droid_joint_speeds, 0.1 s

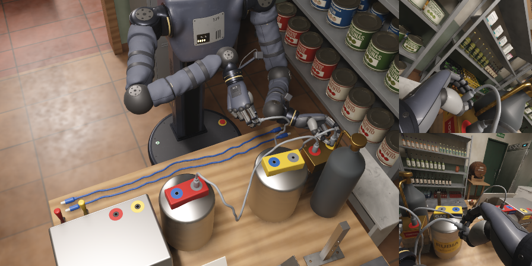R joints 85 25 -79 122 29 -102 122, 542 -14 1096, 47 34 -81, 83 -50 27, 12, tips 15 33 124, 24 59 125, 7 59 125, -10 43 56, -22 41 51. L joints 29 10 -34 97 -58 -85 150, 657 223 1024, 99 12 -9, 12 -99 -3, 23, tips 15 -26 124, 24 -65 125, 5 -64 125, -10 -42 58, -22 -41 52. Torso joints 686. Base. Camera 1265 -515 2165, -56 23 -80, 38 93 1

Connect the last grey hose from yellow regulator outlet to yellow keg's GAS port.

[-0.01, 0.00, -0.01, 0.00, -0.02, 0.01, 0.01, 1.00, 0.000, 0.000, 0.000, 0.000, 0.000, 0.000, 0.000, 0.000, 0.000, 0.000, 0.000, 0.000, 0.000, 0.000, 0.000, 0.22, 0.01, 0.08, 0.21, 0.62, -0.41, -0.82, 0.75, 0.000, 0.000, 0.000, 0.000, 0.000, 0.000, 0.009, -0.001, -0.002, 0.001, 0.002, 0.040, 0.008, 0.009, 0.024, 0.007, 0.000, 0.000, 0.00]
